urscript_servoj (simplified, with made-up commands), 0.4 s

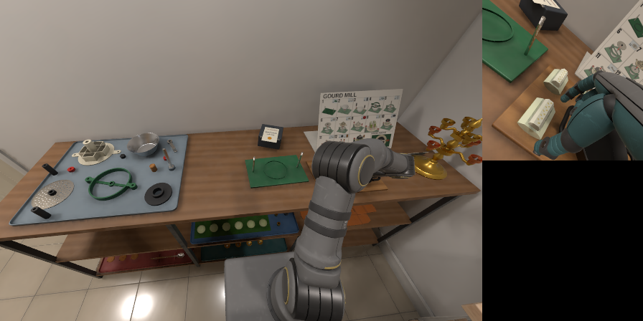R joints 13 37 -52 99 75 66 -93, 412 -295 92, -1 16 -99, 100 1 -1, 41, tips 13 2 105, 13 76 106, 5 37 63. Torso joints 489. Base. Head -6 47. Camera 19 150 661, 68 -7 -73, -10 -99 0
servoj([0.2264, 0.6503, -0.9086, 1.7306, 1.3048, 1.1568, -1.6258])
rq_move(124)
set_thumb([0.013, 0.002, 0.105])
set_index([0.013, 0.076, 0.106])
set_middle([0.005, 0.037, 0.063])
set_torso([0.489])
set_base([0.000, 0.000, 0.0000])
set_head([-0.1008, 0.8204])

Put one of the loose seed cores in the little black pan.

servoj([0.2416, 0.7270, -0.8575, 1.6755, 1.3704, 1.1373, -1.6158])
set_middle([0.005, 0.037, 0.062])
set_base([0.000, 0.000, -0.0001])
set_head([-0.1033, 0.8198])
